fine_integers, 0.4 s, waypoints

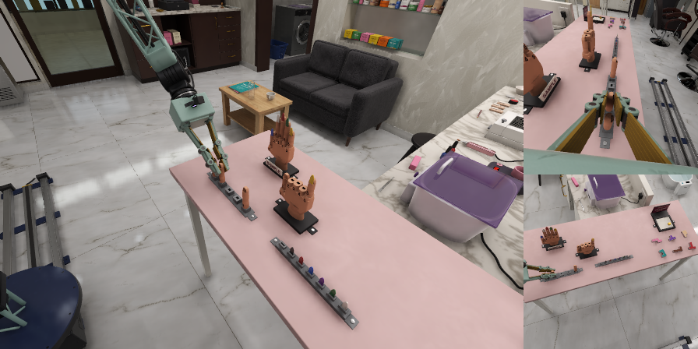R 853 -343 902, 1 -77 -64, -100 -1 -1, 18. Camera 571 -895 1395, 49 58 -65, 79 -62 3
85286,-34278,90232,17046,-16999,8062,1754

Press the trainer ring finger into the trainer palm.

87632,-39563,96773,17062,-17039,8078,904
